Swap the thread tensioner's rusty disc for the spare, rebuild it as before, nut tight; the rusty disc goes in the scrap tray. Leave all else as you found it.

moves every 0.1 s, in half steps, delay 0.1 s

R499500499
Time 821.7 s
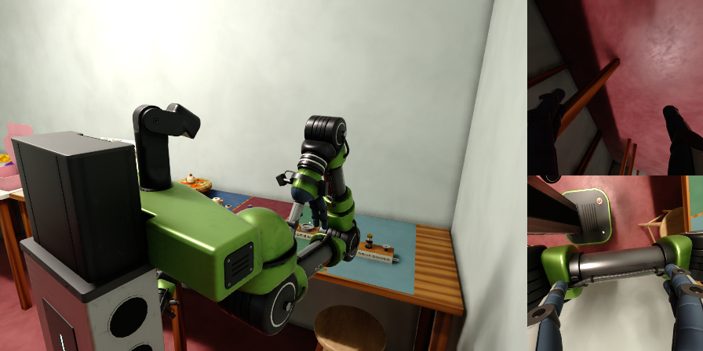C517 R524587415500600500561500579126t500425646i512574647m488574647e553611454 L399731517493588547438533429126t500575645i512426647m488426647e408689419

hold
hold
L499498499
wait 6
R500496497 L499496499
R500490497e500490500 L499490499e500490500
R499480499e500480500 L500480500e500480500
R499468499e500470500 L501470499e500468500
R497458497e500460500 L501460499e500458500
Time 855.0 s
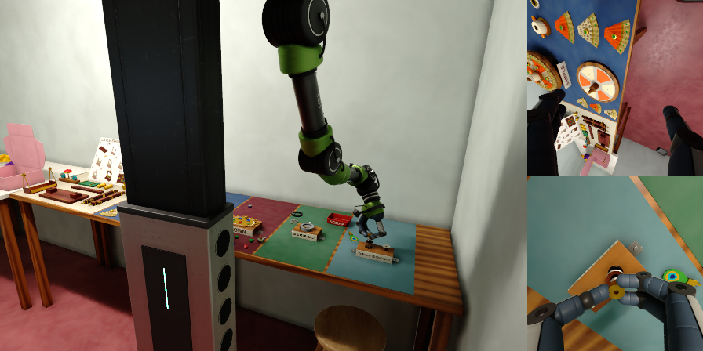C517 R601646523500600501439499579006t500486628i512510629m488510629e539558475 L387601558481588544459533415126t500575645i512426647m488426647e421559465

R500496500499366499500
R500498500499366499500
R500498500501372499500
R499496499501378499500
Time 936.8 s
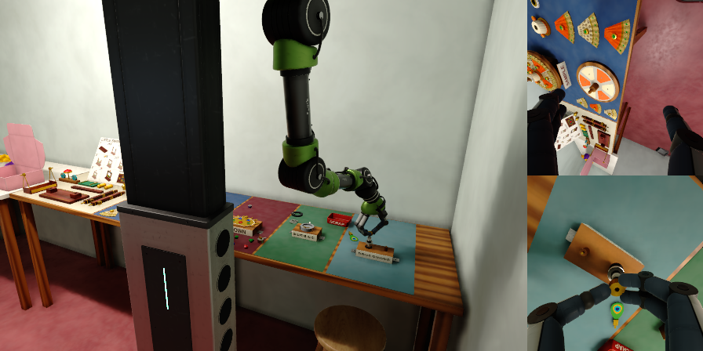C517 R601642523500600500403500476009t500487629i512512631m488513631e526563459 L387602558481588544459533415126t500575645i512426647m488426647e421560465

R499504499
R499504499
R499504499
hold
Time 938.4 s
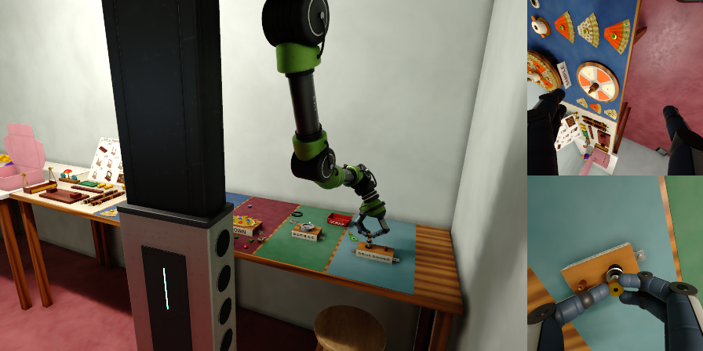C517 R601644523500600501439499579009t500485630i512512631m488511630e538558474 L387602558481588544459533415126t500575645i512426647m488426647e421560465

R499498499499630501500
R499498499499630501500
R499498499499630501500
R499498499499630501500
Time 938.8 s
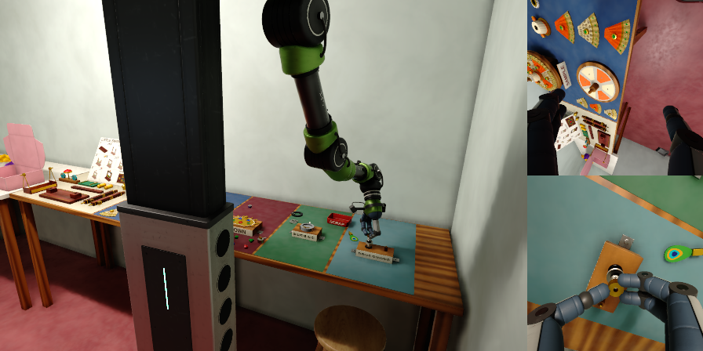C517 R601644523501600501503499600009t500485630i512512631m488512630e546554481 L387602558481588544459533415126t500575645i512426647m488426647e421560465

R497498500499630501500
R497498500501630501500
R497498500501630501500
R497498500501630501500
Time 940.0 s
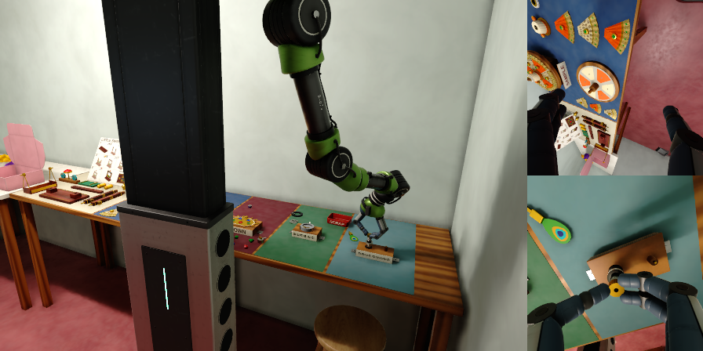C517 R601644523500600500568500427009t500486630i512512631m488513630e546558468 L387601558481588544459533415126t500575645i512426647m488426647e421560465

R500500500501630499500
R500500500501628499500
R499500499501622499500
R499500499501616499500
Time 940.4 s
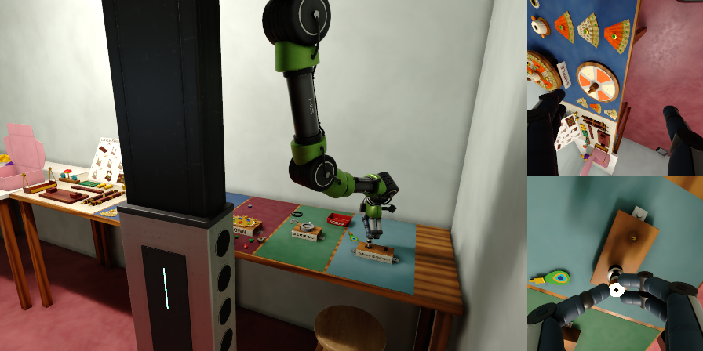C517 R601644523500600499497499400009t500486629i512512631m488513630e534562461 L387602558481588544459533415126t500575645i512426647m488426647e421560465

R499500499501600499500t500502499i500499499m500499500
R499500499501576499500t500501500i500500501m500501500
R499498499501550499500t500498500i500501500m500502500
Rt500497500i500503500m500503500
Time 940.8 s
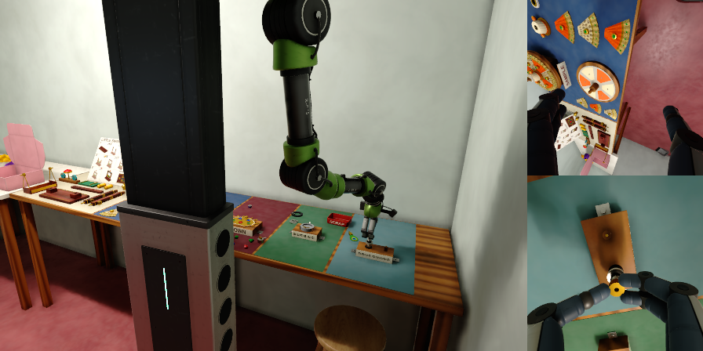C517 R601644523500600499444499417010t500486630i512513631m488513630e527563458 L387602558481588544459533415126t500575645i512426647m488426647e421560465

R499500499t500496500i500504500m500504500
Rt500495500i500507500m500505500
hold
hold
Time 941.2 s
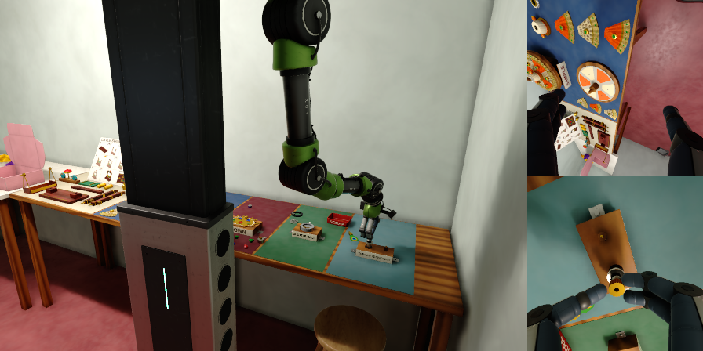C517 R601644523500600500438500422019t500481630i512517631m488518630e526563457 L387602558481588544459533415126t500575645i512426647m488426647e421560465

R497498497500466500500
R497500497500432500500i500500499
R499498499500402500500
R500498500503384500500
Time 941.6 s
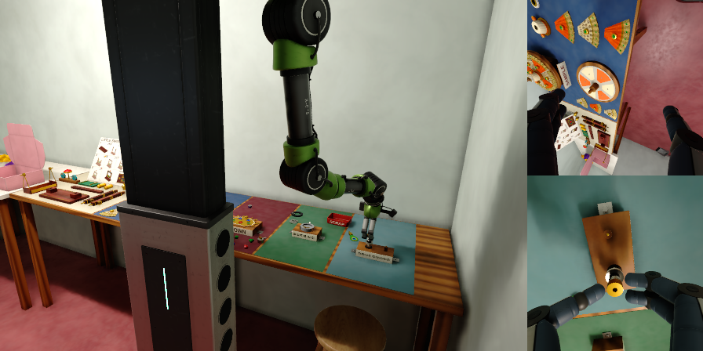C517 R601645523500600499458499409023t500479630i512520631m488519630e527563457 L387602558481588544459533415126t500575645i512426647m488426647e421560465

R499498501503372500500
R500498503503364500500
R500498500501362501500
R500498500501362501500
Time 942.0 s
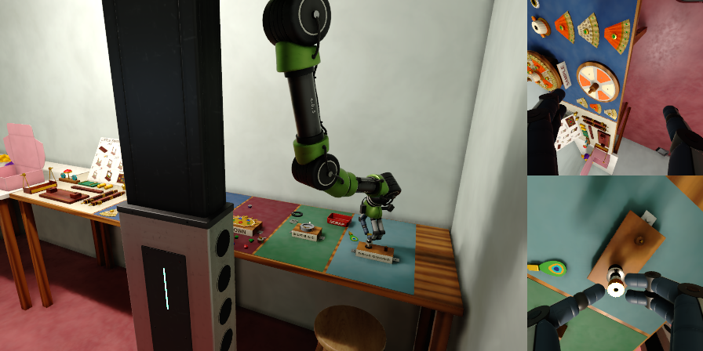C517 R601645523501600499534499406023t500479630i512519630m488519630e536561462 L387602558481588544459533415126t500575645i512426647m488426647e421560465

R500498497501362501500
R497498497500362500500
R497496497499362501500
R497496497499362501500
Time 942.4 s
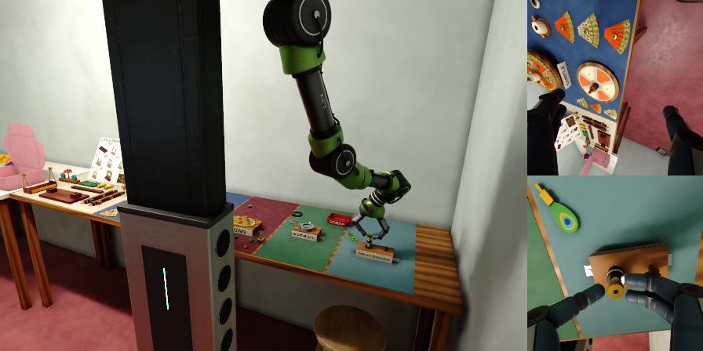C517 R601645523501600501592499462023t500479630i512519630m488519630e549556470 L387601558481588544459533415126t500575645i512426647m488426647e421560465

R497496497499362501500
R497498497497362500500
R497498497497362500500
R499498499497362500500
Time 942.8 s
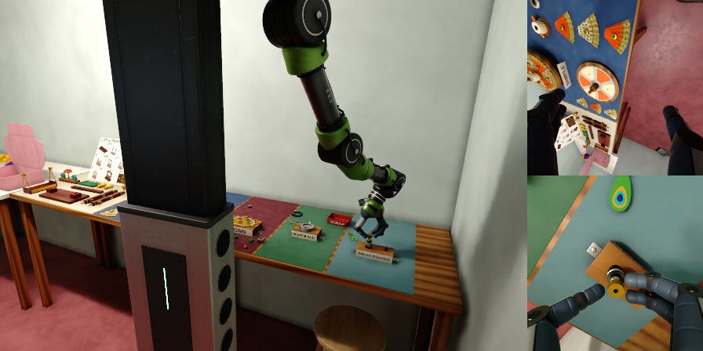C517 R601645523501600501590499543023t500479630i512519630m488519630e556551480 L387601558481588544459533415126t500575645i512426647m488426647e421559465

R499498499499362501500
R499498499500362500500
R499498499500362500500
R499500496499362499500
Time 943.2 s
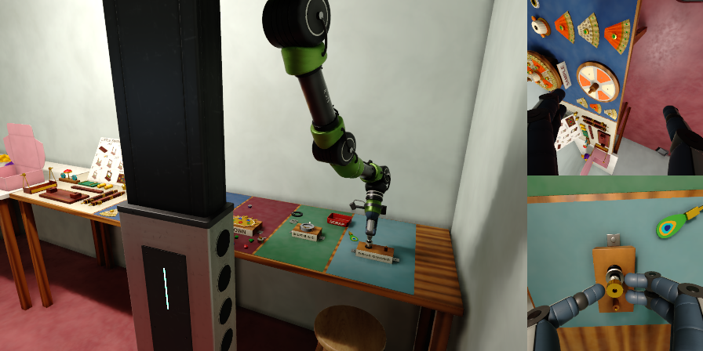C517 R601645523500600501518499598023t500479630i512519630m488519630e550552483 L387602558481588544459533415126t500575645i512426647m488426647e421559465

R500498497499362499500
R500498497499362499500
R499498499499362499500
R499500499500364497500
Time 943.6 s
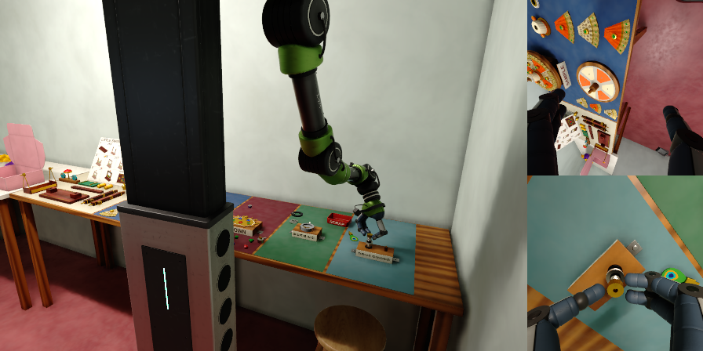C517 R601645523499600500439499579023t500479630i512519630m488519630e539558475 L387602558481588544459533415126t500575645i512426647m488426647e421559465

R499500499501364499500
R499500499501362499500
R499498499501366499500t500505500i500495500m500495500
R499498499501376499500
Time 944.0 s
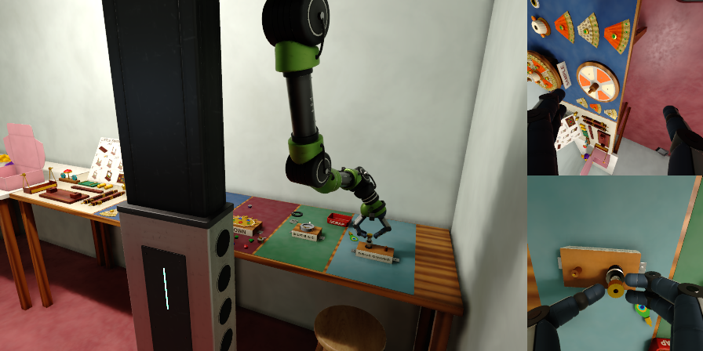C517 R601645523499600499400499508021t500480630i512519630m488519630e530562463 L387602558481588544459533415126t500575645i512426647m488426647e421559465

R499500499501388499500t500505500m500495500
R501500499503418497500t500505500i500495500m500495500
Rt500500499i500495500m500495500
R500498497501508499500i500495500m500495500
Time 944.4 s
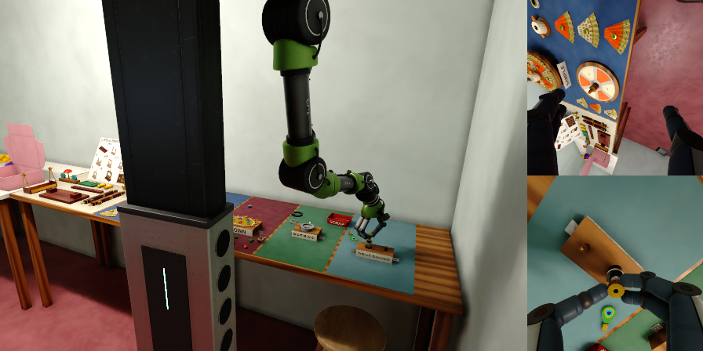C517 R601645523500600500410500456011t500485630i512513631m488513631e526563458 L387602558481588544459533415126t500575645i512426647m488426647e421560465

R499498499500554500500t500502499i500500499m500499500
R499498499500588500500t500508497i500498498m500497498
R501498499500612500500t500512494i500496497m500495496
R500498497500626500500
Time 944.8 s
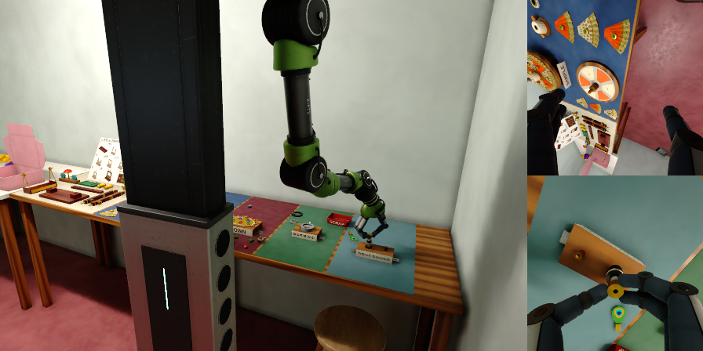C517 R601645523499600500401499488009t500485629i512512630m488511630e528563460 L387602558481588544459533415126t500575645i512426647m488426647e421560465

R499498496499632499500i500494497m500495497
R497496497499634499500t500510494i500493497m500494497
R497496497499636499500t500511493i500492496m500493496
R497496497497636500500t500511494
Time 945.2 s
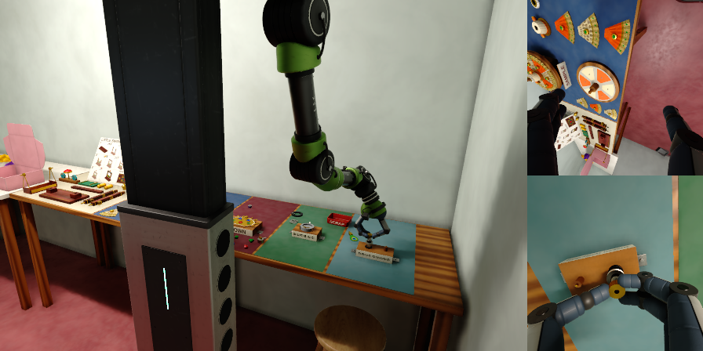C517 R601646523500600501422499563007t500487628i512511629m488510629e534560469 L387601558481588544459533415126t500575645i512426647m488426647e421559465

R496496499497636500500
R496496499499634501500
R496496499499634501500
R497496500500636503500
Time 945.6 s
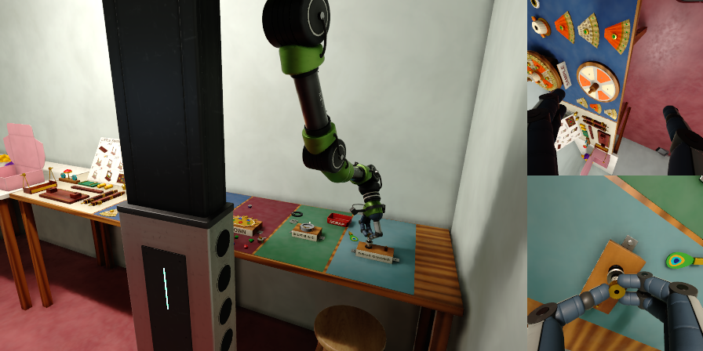C517 R601646522501600501492499600006t500487629i512511629m488510629e545555480 L387601558481588544459533415126t500575645i512426647m488426647e421559465

R496496501500636503500
R496496501500636503500
R497496503500634503500
R499496501500636503500
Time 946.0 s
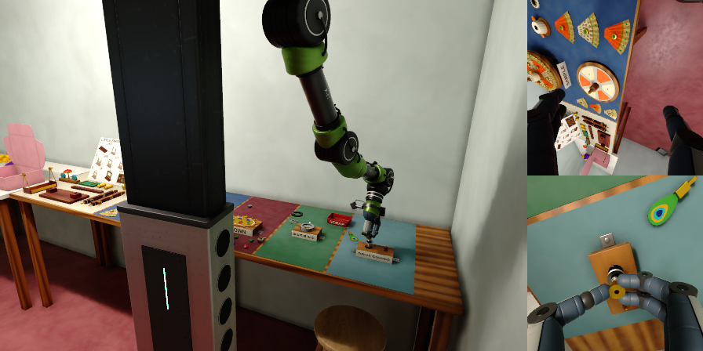C517 R601646522502600500568499574006t500487629i512511629m488510629e554550484 L387601558481588544459533415126t500575645i512426647m488426647e421559465

R499496501503636503500
R499496501503636503500
R500496503503636500500
R500496503501636501500
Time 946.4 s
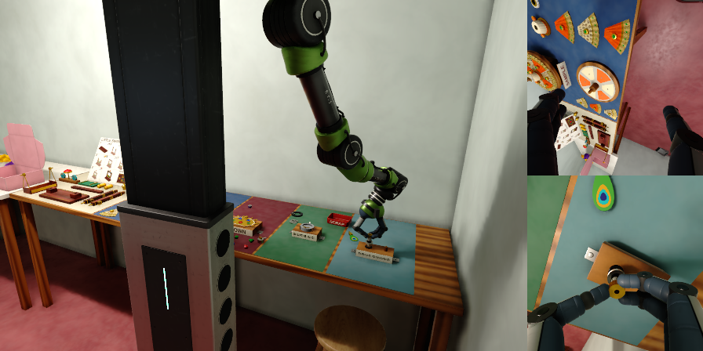C517 R601646523501600499600499501006t500487629i512511629m488510629e555552478 L387602558481588544459533415126t500575645i512426647m488426647e421559465

R500496503503636500500
R501496501503636500500
R501496501503634500500
R503498500503634500500
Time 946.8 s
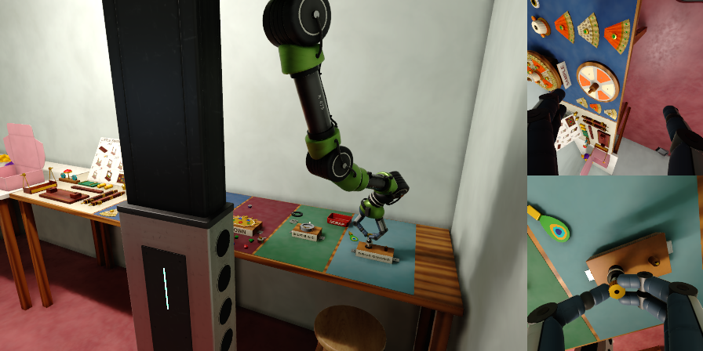C517 R601646523500600498569499428006t500487629i512511629m488510629e546558469 L387601558481588544459533415126t500575645i512426647m488426647e421559465

R501498499504636499500
R501496499503634497500
R501496499503628497500
R500498497501618499500t500509494i500494497m500494497
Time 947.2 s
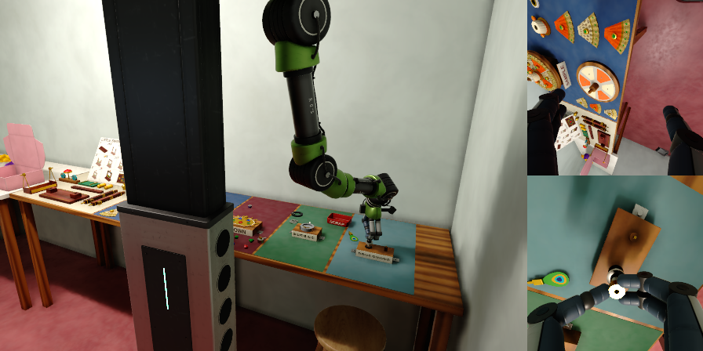C517 R601646523499600499495499400006t500487629i512511629m488510629e534562461 L387602558481588544459533415126t500575645i512426647m488426647e421559465

R500498497503598497500t500504498i500497499m500497499
R500496497503574497500t500499500i500501500m500501500
R500496497503546497500t500498500i500502500m500502500
Rt500498500i500503500m500503500
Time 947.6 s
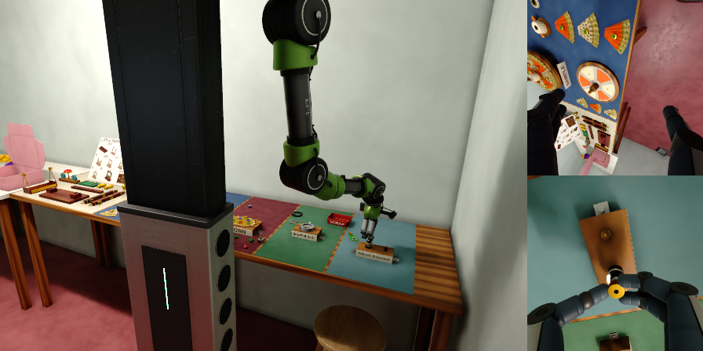C517 R601645523500600500442500418009t500485629i512512630m488511630e527563458 L387602558481588544459533415126t500575645i512426647m488426647e421559465

R500498500t500497500i500504500m500504500
Rt500495500i500506500m500507500
Rt500495500
Rt500497500i500504501
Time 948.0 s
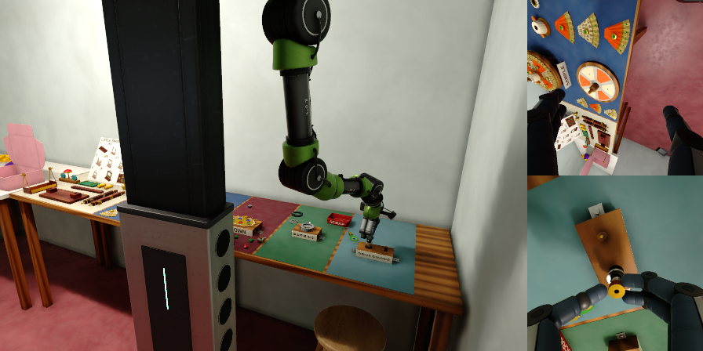C517 R601645523500600501438500422020t500480629i512517630m488518630e527563457 L387602558481588544459533415126t500575645i512426647m488426647e421560465

Rm500502501
R497500497499476501500
R497500497497444500500
R499498499500416500500
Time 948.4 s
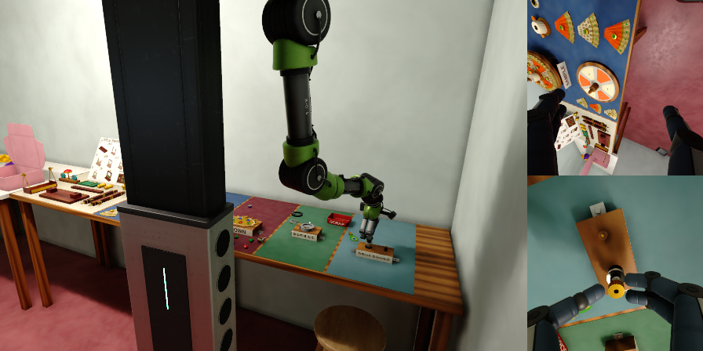C517 R601646523500600499448499414023t500479629i512519631m488520631e527563458 L387602558481588544459533415126t500575645i512426647m488426647e421560465

R500498500500394500500
R500498500501380501500
R500496500503374500500
R500496500503372500500
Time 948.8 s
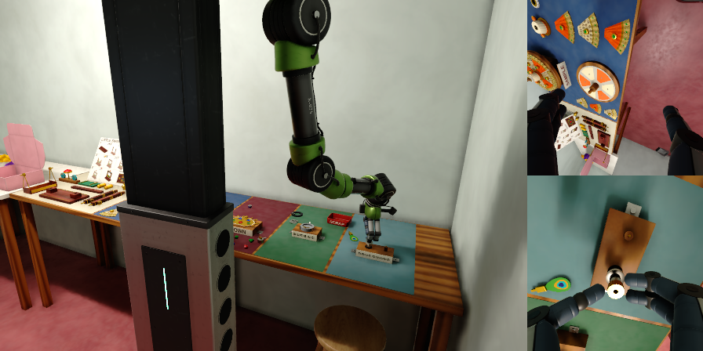C517 R601646523500600499504499400023t500479629i512519631m488520631e532562460 L387602558481588544459533415126t500575645i512426647m488426647e421560465

R499498499501370501500
R499498499501370501500
R497498497500372503500
R497496497499372501500
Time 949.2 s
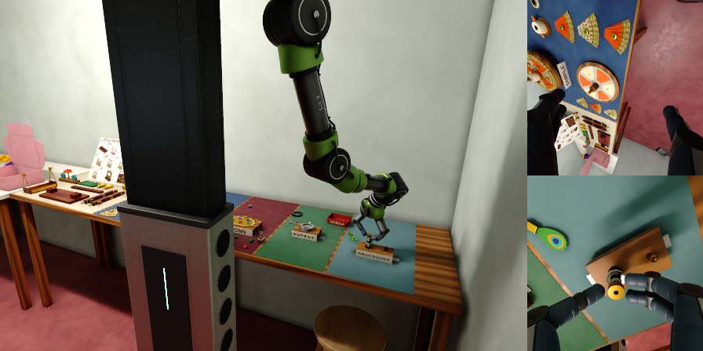C517 R601646523501600500573499432023t500479629i512519631m488520631e544559467 L387602558481588544459533415126t500575645i512426647m488426647e421560465

R497496497499372501500
R497496497499372501500
R497498497499372501500
R497498500499372501500
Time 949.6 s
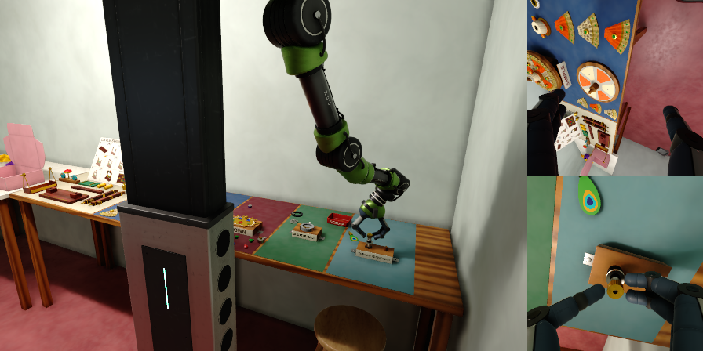C517 R601646523501600500600499503023t500479629i512519631m488520631e554553476 L387601558481588544459533415126t500575645i512426647m488426647e421559465

R499496499499372501500
R499496499499372501500
R497496497500372500500
R497498497500370500500
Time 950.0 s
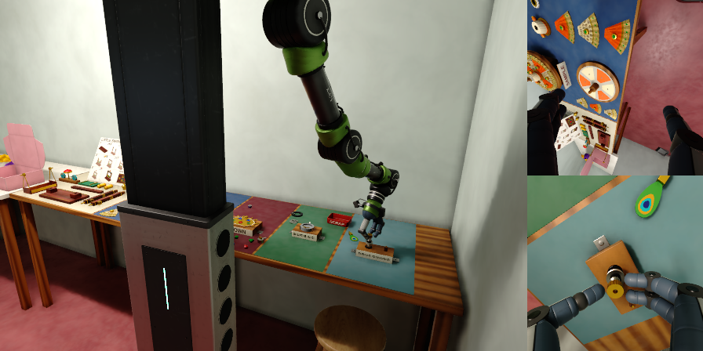C517 R601645523500600500569500573023t500479629i512519631m488520631e557549484 L387602558481588544459533415126t500575645i512426647m488426647e421559465

R497498497500370500500
R499498499497372500500
R499498499499372499500
R499498499499372499500
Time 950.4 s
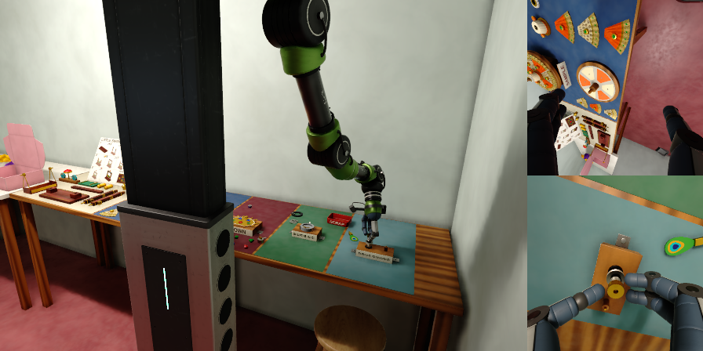C517 R601645523500600500497500600023t500479629i512519631m488520631e549553483 L387602558481588544459533415126t500575645i512426647m488426647e421559465

R500498497500372500500
R500498497500372500500
R499498499499372499500
R499500499500372497500
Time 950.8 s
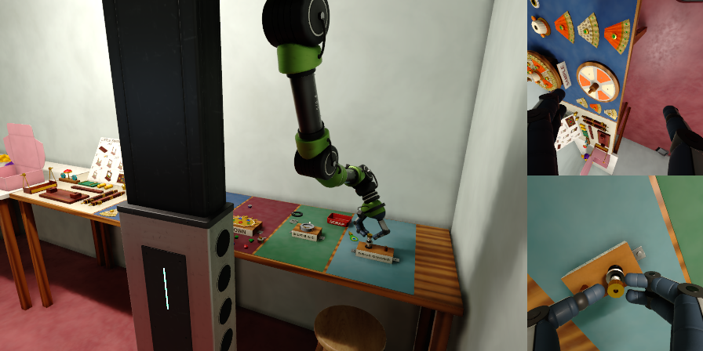C517 R601645523499600500421499562023t500479629i512519631m488520631e536560471 L387602558481588544459533415126t500575645i512426647m488426647e421559465

R499500499501372499500
R499498499501374499500t500505500i500495500m500495500
R499498499501380499500
R499498499501390499500t500505500i500495500m500495500
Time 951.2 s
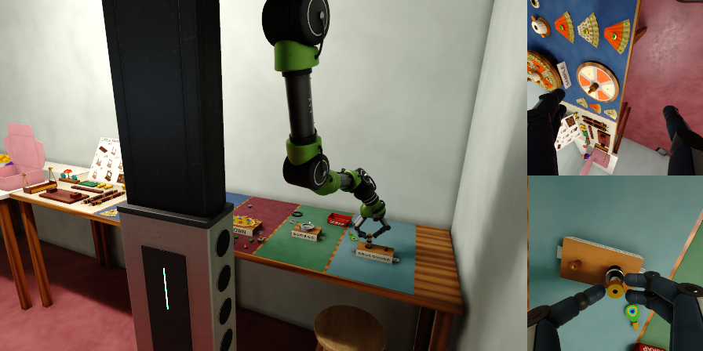C517 R601645523499600499400499499019t500481629i512518631m488518631e530562463 L387602558481588544459533415126t500575645i512426647m488426647e421559465

R501498499501416499500t500505500i500495500m500495500
Rt500500499i500495500m500495500
R500500497501504499500t500499500i500495500m500495500
R499500499500550500500t500501499i500499499m500499499
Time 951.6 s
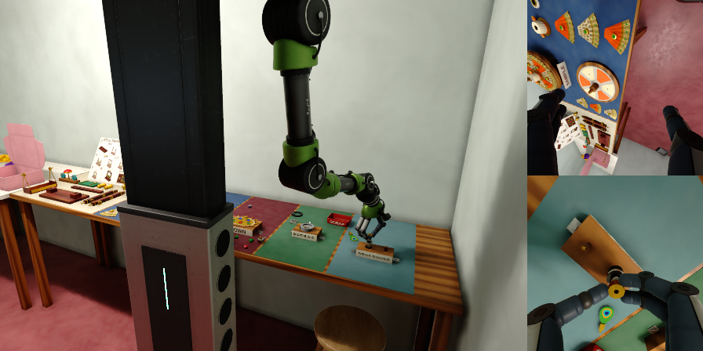C517 R601645523500600500410500457011t500483630i512512631m488512631e526563458 L387602558481588544459533415126t500575645i512426647m488426647e421560465

R499498499500584500500t500507497i500497498m500497498
R501498499500610500500t500512493i500495496m500495496
R500498497500624497500t500510494i500495497
R500498497500632497500t500510494m500495497
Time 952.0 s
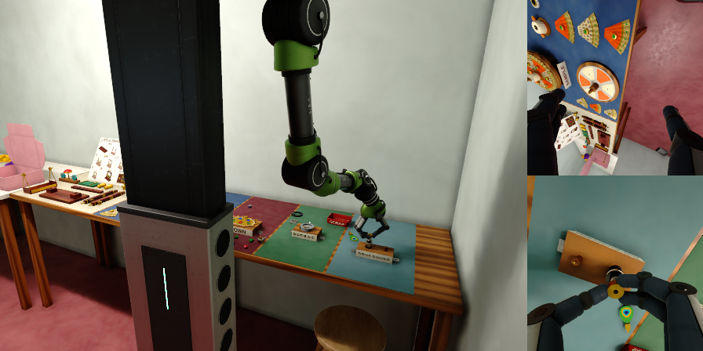C517 R601646523499600500400499505007t500486628i512511630m488510629e529562462 L387602558481588544459533415126t500575645i512426647m488426647e421560465

R499496496497634497500t500510495i500494497m500494497
R497496497499636499500t500511494i500493497m500493497
R497496497497636500500
R496496499497636500500
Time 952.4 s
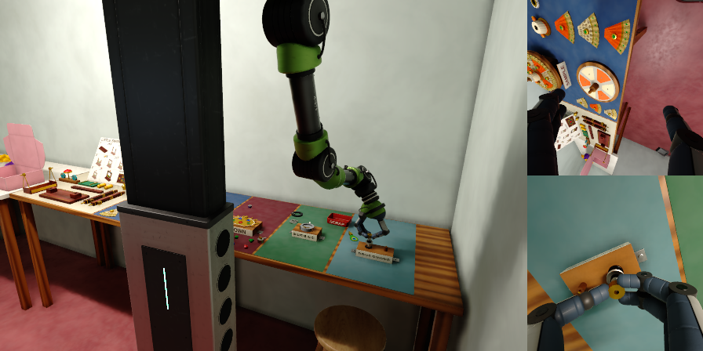C517 R601646523500600501435499576006t500487628i512511630m488510629e537559472 L387602558481588544459533415126t500575645i512426647m488426647e421559465

R496496499499634501500
R496496499499634501500
R497496500499634501500
R497496500499636501500
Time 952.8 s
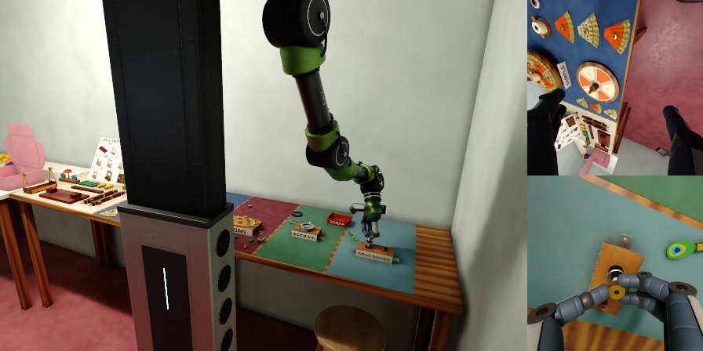C517 R601646522501600500511499599006t500487628i512511630m488510629e547553482 L387601558481588544459533415126t500575645i512426647m488426647e421559465

R497496500500636503500
R497496500501636501500
R499496501501634501500
R499496501501634501500
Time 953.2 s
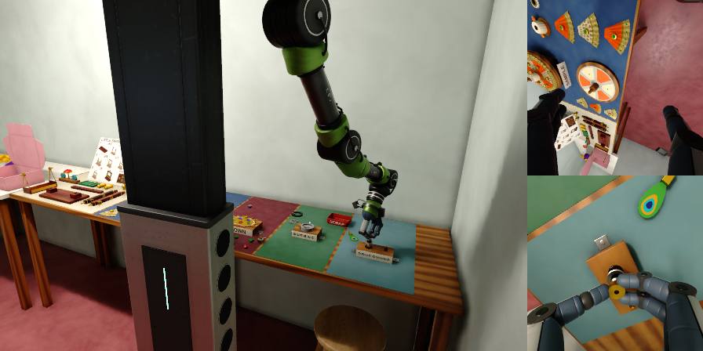C517 R601646523501600500580499560006t500487628i512511630m488510630e556549484 L387602558481588544459533415126t500575645i512426647m488426647e421559465

R499496501501634501500
R499496501501636501500
R500496503501636501500
R501496501503636500500
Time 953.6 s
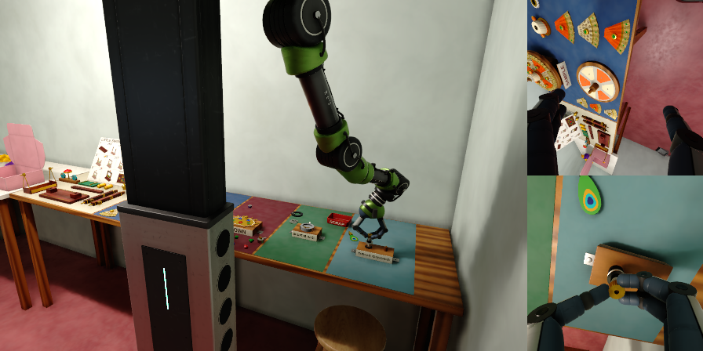C517 R601646523500600499599499483006t500487628i512511630m488510630e554553477 L387601558481588544459533415126t500575645i512426647m488426647e421559465

R501496501501634499500
R500496500501634499500
R500498500501636499500
R500498500501636499500
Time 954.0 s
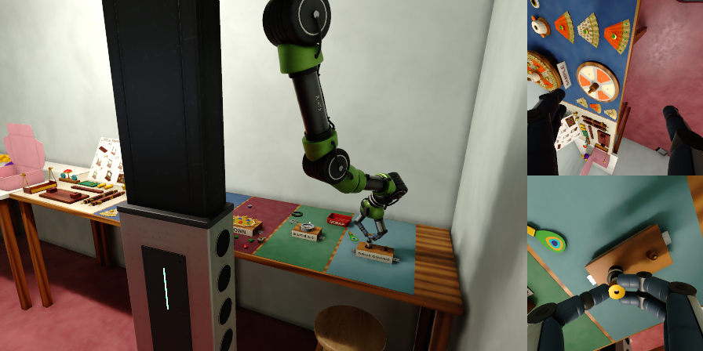C517 R601646523500600499555499416006t500487628i512511630m488510630e544559467 L387602558481588544459533415126t500575645i512426647m488426647e421559465

R501498499501634499500
R501496499503626500500
R500498497501618499500t500509495i500493496m500493496
R500498497503600497500t500505498i500497498m500497498
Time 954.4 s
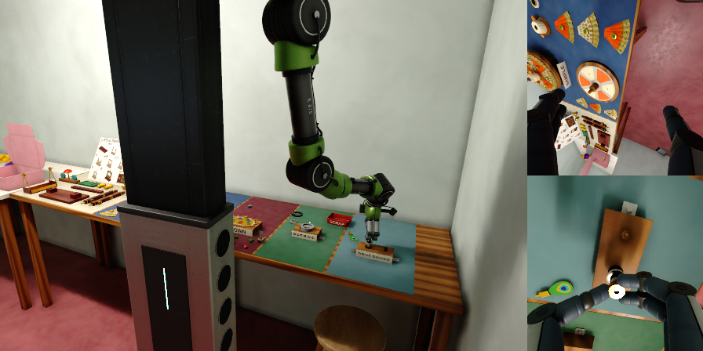C517 R601646523499600499478498402006t500487628i512511630m488510630e532562460 L387602558481588544459533415126t500575645i512426647m488426647e421560465

R499498499503576497500t500500499i500500501m500500501
R499496499503548497500t500499500i500502500m500502500
R499498499501524499500t500497500i500503500m500503500
Rt500497499i500504499m500504499
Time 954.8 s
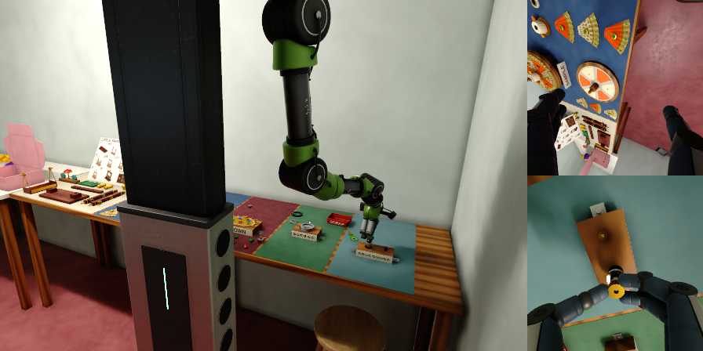C517 R601646523500600500439500421010t500485629i512512631m488512630e527563457 L387602558481588544459533415126t500575645i512426647m488426647e421559465

Rt500494500i500507500m500507500
Rt500496500m500507500
R499498499m500505501
hold
